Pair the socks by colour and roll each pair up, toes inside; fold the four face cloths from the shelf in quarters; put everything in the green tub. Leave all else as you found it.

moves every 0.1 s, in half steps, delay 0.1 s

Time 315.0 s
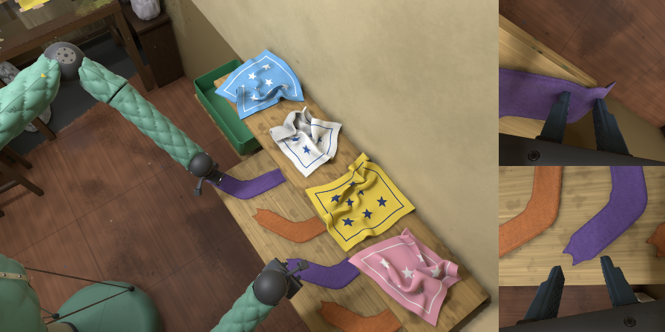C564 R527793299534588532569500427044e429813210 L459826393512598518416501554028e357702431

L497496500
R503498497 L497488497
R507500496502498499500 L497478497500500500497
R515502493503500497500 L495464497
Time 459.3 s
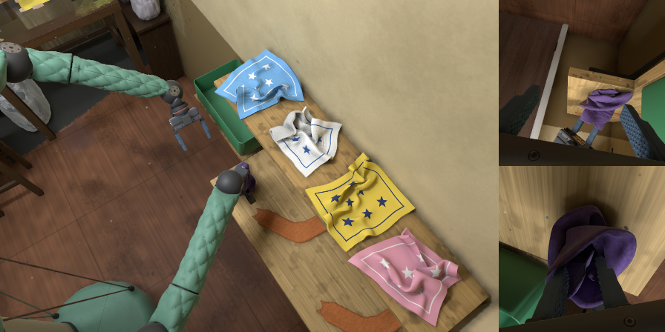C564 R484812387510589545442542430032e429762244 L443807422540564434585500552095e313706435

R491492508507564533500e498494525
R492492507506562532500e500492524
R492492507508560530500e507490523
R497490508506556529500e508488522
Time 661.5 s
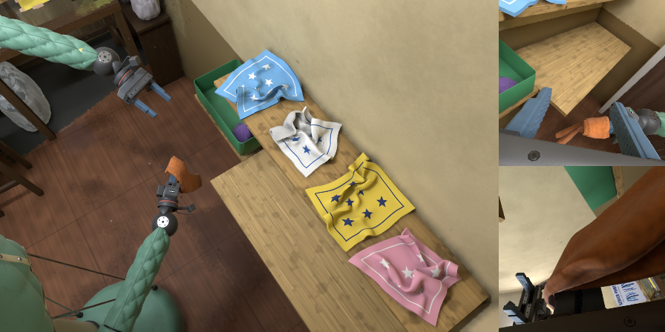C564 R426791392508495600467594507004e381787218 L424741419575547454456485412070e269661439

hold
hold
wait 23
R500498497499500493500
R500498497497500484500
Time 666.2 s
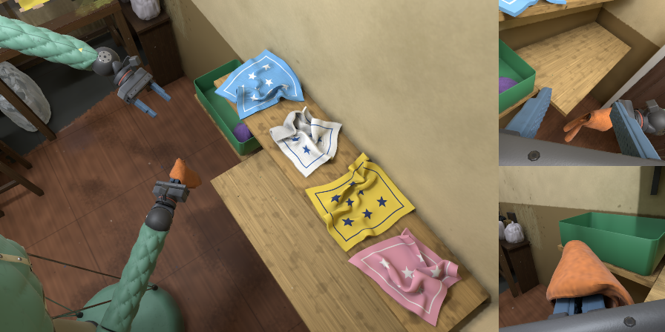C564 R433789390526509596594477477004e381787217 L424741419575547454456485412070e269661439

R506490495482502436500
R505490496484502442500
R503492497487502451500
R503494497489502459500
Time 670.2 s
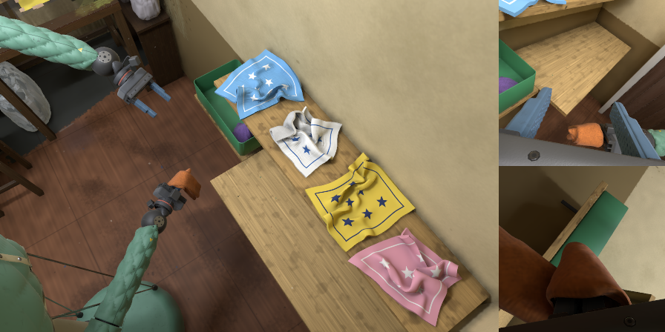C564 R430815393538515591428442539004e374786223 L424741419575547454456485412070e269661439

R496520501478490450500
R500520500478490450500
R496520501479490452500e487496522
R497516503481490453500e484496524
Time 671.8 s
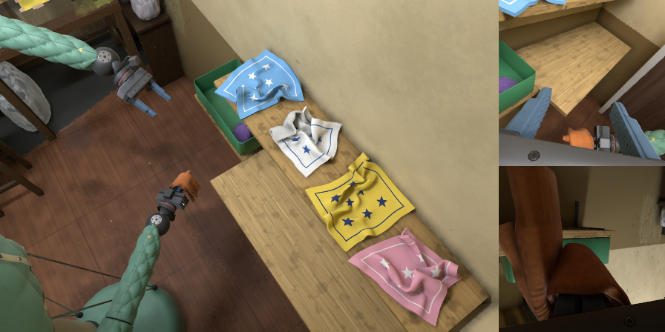C564 R429825395535517592408527530004e384787224 L424741419575547454456485412070e269661439

hold
hold
hold
hold
hold
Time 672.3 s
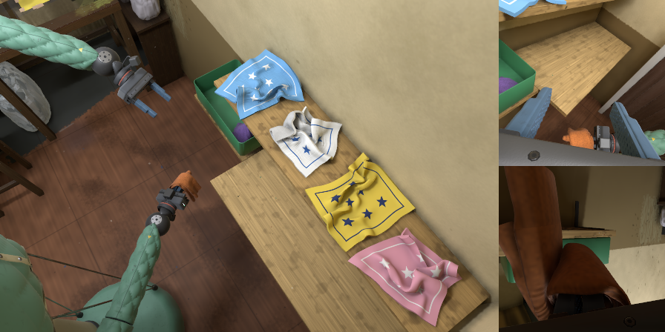C564 R429825395535517592408527530004e384787224 L424741419575547454456485412070e269661439

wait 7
R500494497499498496500 L500498494498500501500
R502490499498496489500 L502500493497500503503
R503484497497492481500 L504502489494500505500
R504478499498490476500 L507504486491500508500
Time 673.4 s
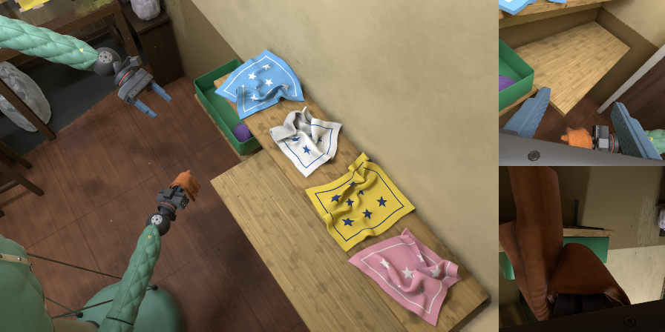C564 R429824395534516593409532528004e385787223 L425741418575548453456483412073e269662440

R506472498495488470500e538500499 L508506482489498512500
R506470498494486466500 L509510479486498515504
R506468498493484461500e570496492 L509512477486498517500
R507468496493484458500e587494491 L510516475484498522500
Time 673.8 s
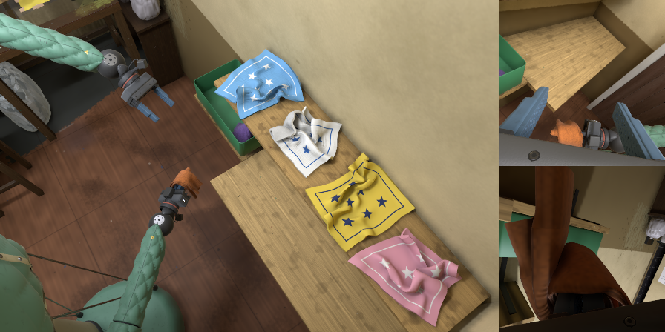C564 R431819395529513595417552518004e391787221 L427744415571550450459471414077e273662441

R509470495493484458500 L513516473484496524500
R508474493493484458500 L512520471481496527503
R506474495493486461500 L511520470482494528500
R506478495491486463500 L511524470482494531500
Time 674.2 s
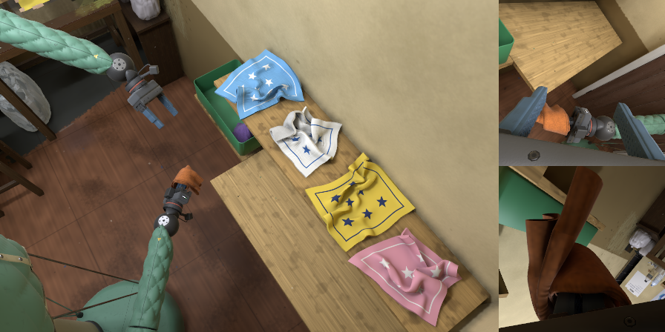C564 R432814394522510597435576507004e407786217 L429748410563555445468453418080e280662443

R510480496493488467500 L512524471483492533500
R515482495493488467500 L514526470485490537504e567492516
R515482495494488466500e613464511 L514526470486488539500e573484517
R516480494493488464500e638450519 L513528473487488540500
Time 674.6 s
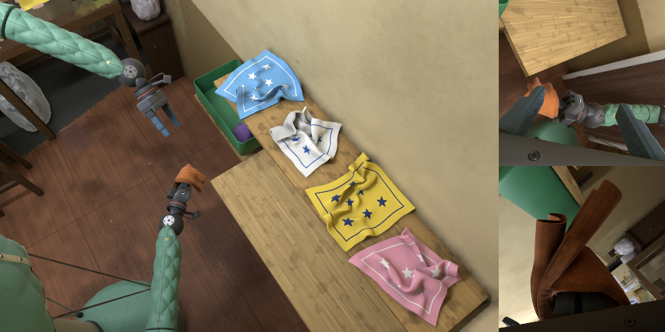C564 R435810394516511598455589497004e425781215 L432754404551562441488437423084e291661446

R519480494491488463500e647436526 L512530474488486542500
R522480495491488463500e644426535 L512530474493482543503
R524482495490490464500e632420542 L511530480495480544500
R524480495490490464500e624414546 L511530480498478544500e580488507
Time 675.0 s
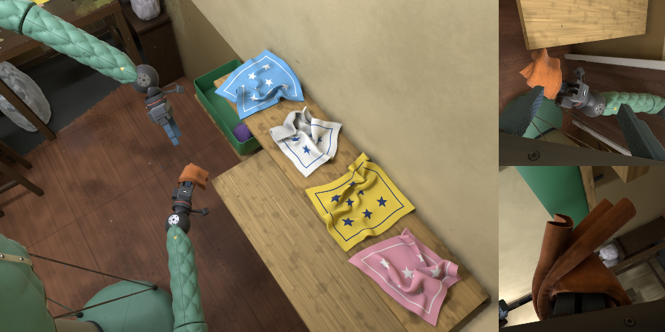C564 R440807393512514598485598488004e461765220 L435763399536573441520433429087e310655449

R524480495490490464500e607416548 L513528481500476543500e571504502
R524482495491492465500e589422545 L513528484501474541504e569506501
R522484495492492470500e576426545 L514526488506474540500e571508500
R522486495492492472500e565430544 L515524490507472539500e572504498
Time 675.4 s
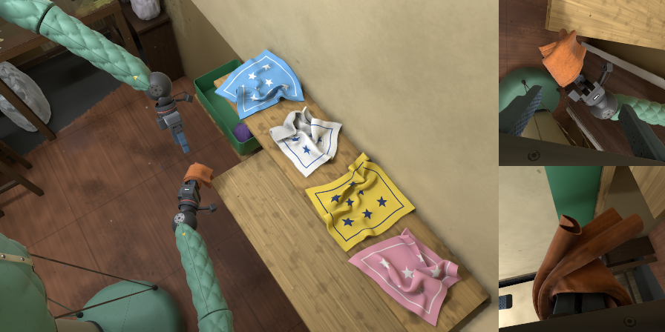C564 R444804392510517598507598482004e477752226 L438768397524581446548442434091e319655450

R520486496493494477500e548442538 L515524490510470536500e566510496
R516486497494496481500e535456531 L516522494512468535503e564510495
R509490495497498487500e524468527 L516520497513468531500e559516494
R505494496498498491500e518474524 L517518498514468528500e560512493
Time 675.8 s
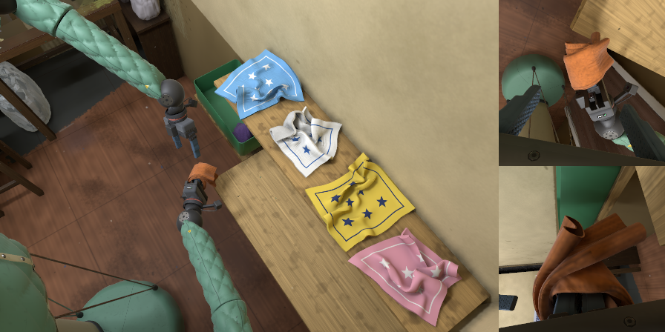C564 R449802392509520598523595478004e488740231 L442774396512589456575463445094e331655449

L517516498515468524500e564498492
R500496497 L516514500517468523504e563500490
R500496497 L518510500517470520500e557504490
L517508501514472517500e547512491
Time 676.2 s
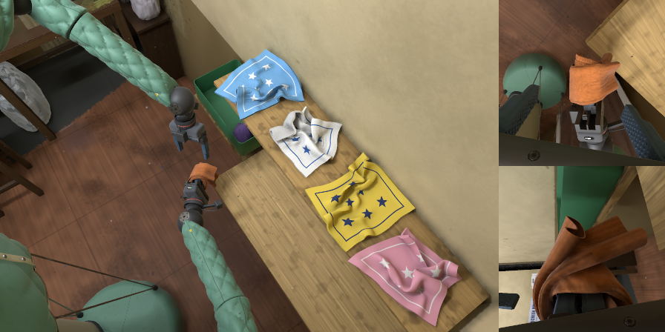C564 R449802392509520597526594478004e491737233 L445778396505595469590482461098e342655448

L515508503515474514500e549512489
L515506503515476511503
L515504503515478508500
L514502501514480507500e535512491
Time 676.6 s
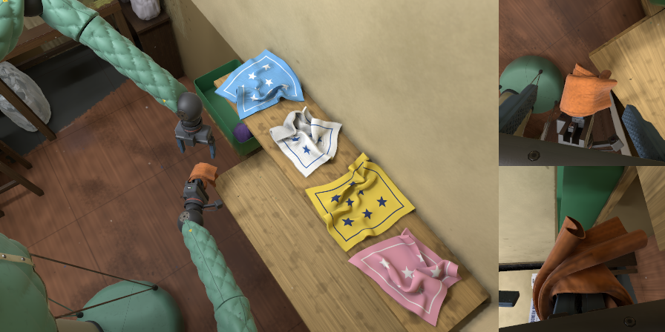C564 R449802392509521597526594478004e491736234 L449780397501598479597495478101e350655446

L508502501511484506500e528520492
L506500500507486505504
L507496499504490502500
L503500497504494502500
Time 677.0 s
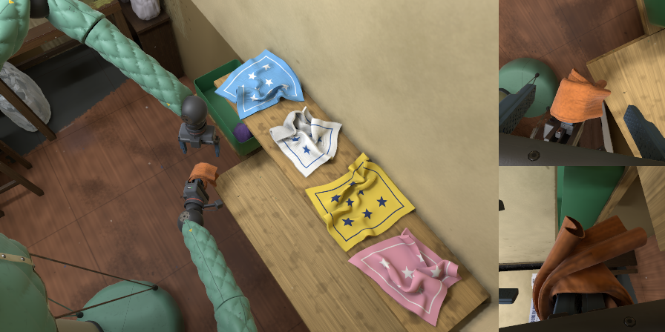C564 R449802392509521597525594478004e490736234 L451781398499599485599500489105e354655445

L500498497
hold
hold
hold
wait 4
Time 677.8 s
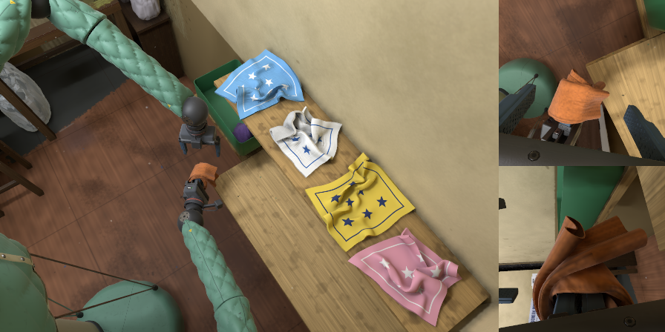C564 R449802392509521597525594478004e490736234 L452781398498599487600500491105e355655445

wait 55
R497496497500500497500 L497498497
R496496498e506492519 L496498498
R494494500500498494500e512482529 L493498498
R492494499499498490500e514474535 L492498499
R489494499498498489500e514466544 L489498499
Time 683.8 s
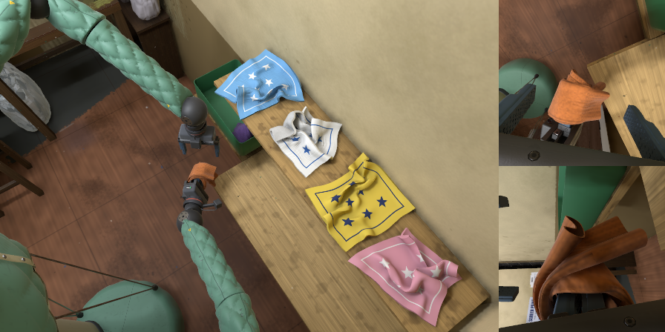C564 R448801392509520598529593478004e492734236 L451781398498599487600500491105e355655445

R484496500498498489500e516458552 L487498498
R483492502498496486500e517452562 L485500497
R484494500500496484500e515448566 L484500500
R483492502498496483500e513442576 L483500502
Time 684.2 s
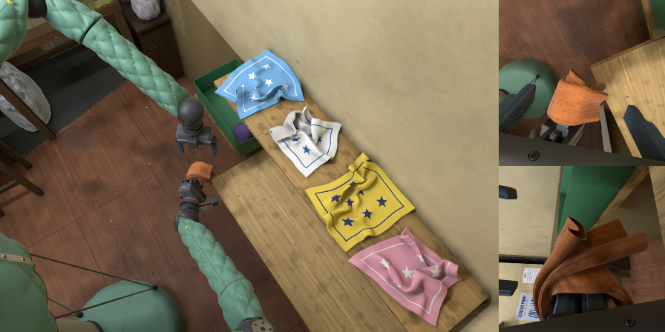C564 R445801392509520598538590478004e496726245 L448782399498599487600500491105e353655446

R483494502498498483500e508438580 L483500502e487520503
R480492501498498483500e504436584 L482500500e481530503
R483492502498496483500e498438581 L482500500e484528503
R483492502498496483500e493440580 L482500500e490520501
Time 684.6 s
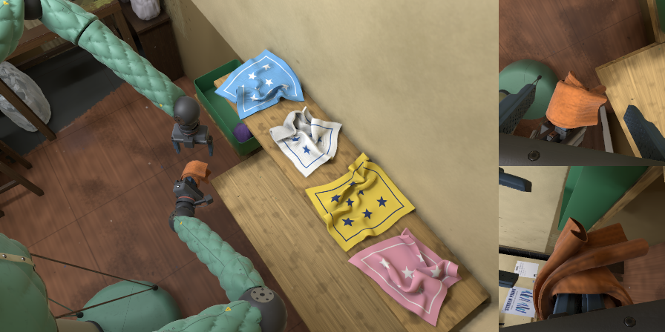C564 R442800393509520598549584478004e498713260 L445783399498599487600500491105e348657447

R484494500498498483500e487444580 L483500499
R484494500498498486500e483450575 L485502497
R487494500500498487500e481456567 L486500499
R490494501500498487500e480462560 L489498499
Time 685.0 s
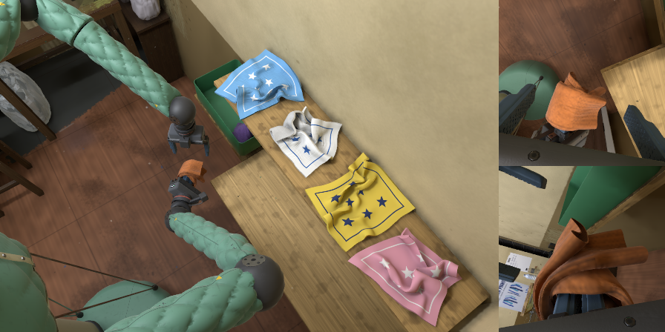C564 R439800394509520598558578479004e497700275 L442783400499599487600500491105e345659447

R492496499499498490500e481472548 L489498499
R493494498499498493500e485482534 L492498499
hold
R497496497500500497500e490498516 L499498496
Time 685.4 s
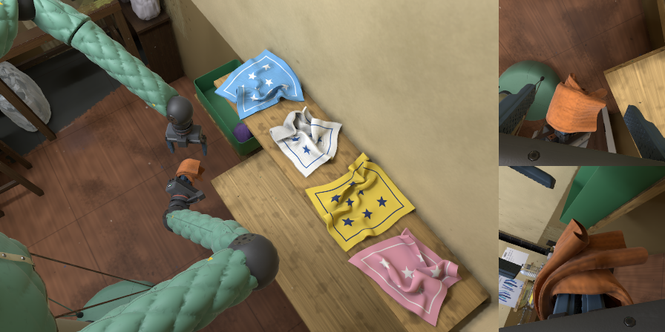C564 R437799394509520598564574479004e494693285 L440784401499599487600500491105e343659448

Re492500512 L499498496
hold
hold
hold
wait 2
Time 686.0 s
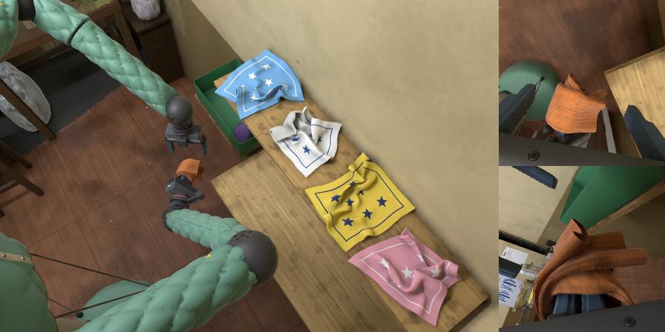C564 R437799394509520598564574479004e493692286 L440784401498599487600500491105e342659448

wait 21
L499500496500500500496
L498506494
L496514495
L496520495500500500496
L496526493
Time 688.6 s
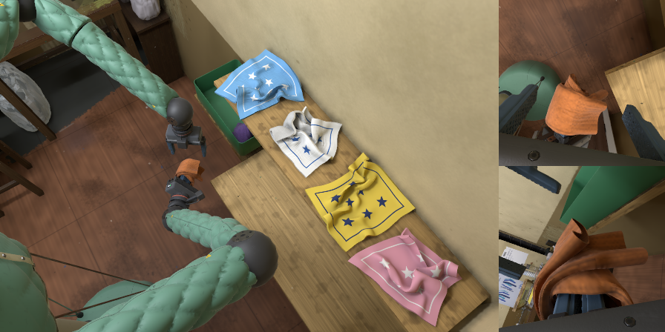C564 R437799394509520598564574479004e493692286 L439786400498599487600500491101e343660448

L495532491502500499496
L493538492
L493538492500500500496e523524493
L492540491
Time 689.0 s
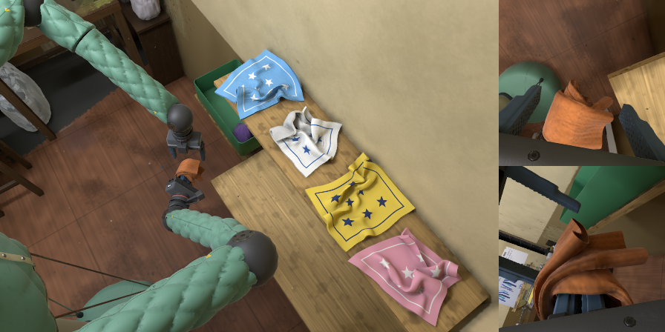C564 R437799394509520598564574479004e493692286 L438793399499599487600500491093e344664447

L492540491500500500496
L492540491
L496532493502500499496
L493530492
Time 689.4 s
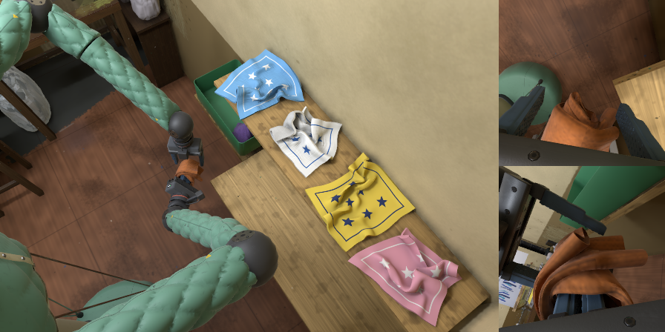C564 R437799394509520598564574479004e493692286 L437803398499599486600500491081e347670446

L495522494500500500496
L496516495
L498510494
hold
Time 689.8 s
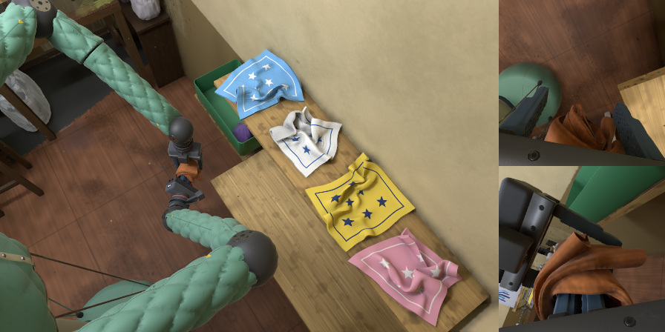C564 R437799394509520598564574479004e493692286 L436808397499599486600500491077e348673445

L499498496
L500496497501500502496
hold
L500496497502500499496
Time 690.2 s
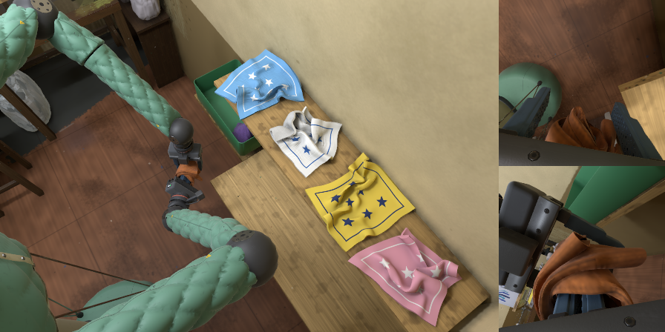C564 R437799394509520598564574479004e493692286 L436808397498599487600500491073e349673445

hold
L497498497500500500496
hold
hold
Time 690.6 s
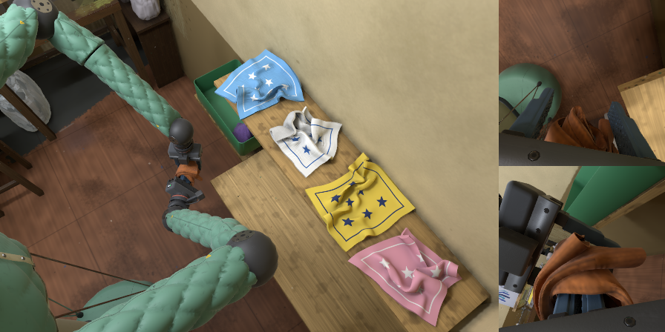C564 R437799394509520598564574479004e493692286 L436809397499599487600500491065e348673445

L500496497500500500496
hold
L499496498500500500496
Le513502497
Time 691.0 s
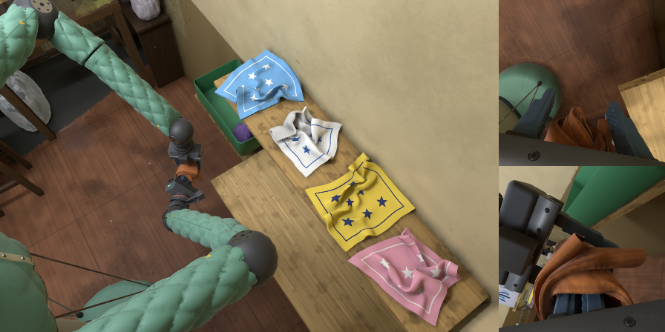C564 R437799394509520598564574479004e493692286 L437808397499599487600500491057e348673445

L497496497500500500495
L499496496
hold
hold
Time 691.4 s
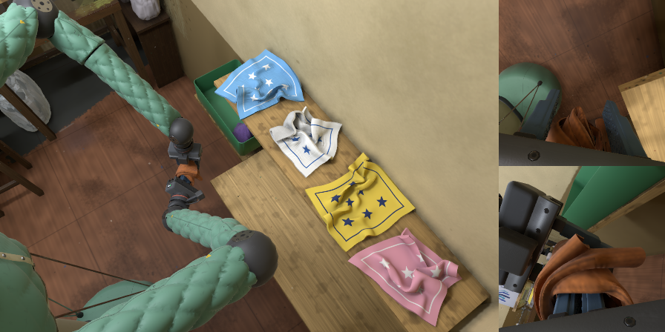C564 R437799394509520598564574479004e493692286 L436808397499599486600500491052e349672445

L500498497502500499496
hold
L497496497500500500496
hold
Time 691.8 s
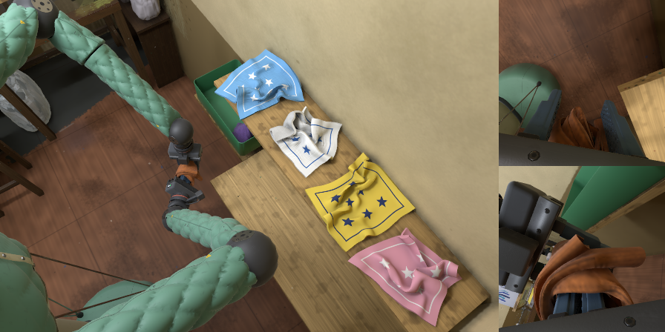C564 R437799394509520598564574479004e493692286 L436809397499599487600500491044e349672445

L500496497501500502496
hold
L500498497500500500500
hold
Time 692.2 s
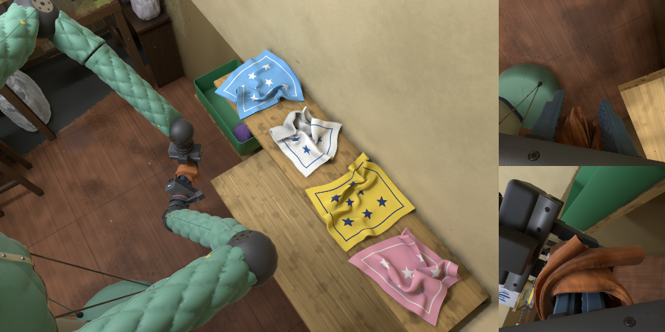C564 R437799394509520598564574479004e493692286 L437808397498599487600501491040e349672445

L497496497
hold
L497496497500500500496
hold
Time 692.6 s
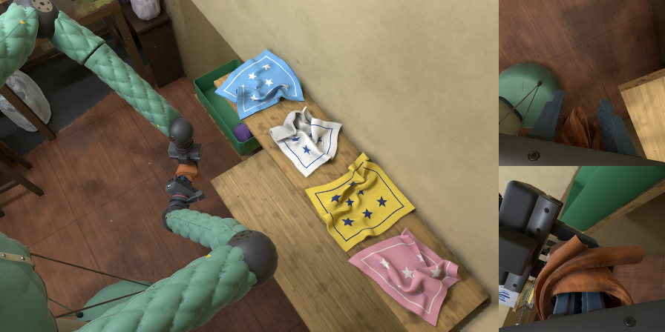C564 R437799394509520598564574479004e493692286 L436808397499599487600500491040e349672445

hold
L500498497500500500496
hold
L500496497502500499497
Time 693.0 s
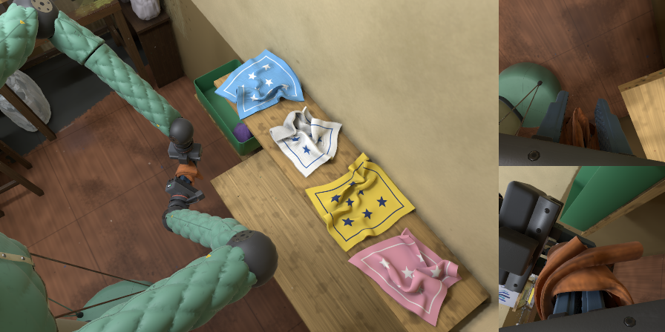C564 R437799394509520598564574479004e493692286 L436809397499599486600500491033e349672445

hold
hold
hold
L497498497501500502496
hold
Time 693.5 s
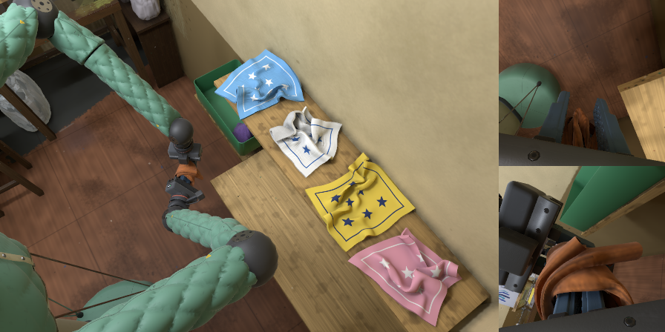C564 R437799394509520598564574479004e493692286 L436808397499599487600500491030e349672445

L500496497500500500496
hold
L499496496500500500497
hold
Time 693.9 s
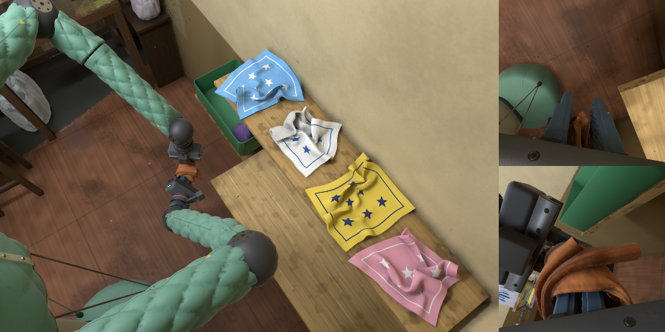C564 R437799394509520598564574479004e493692286 L436808397499599487600500491022e349672445

hold
hold
L500496497500500500496
hold
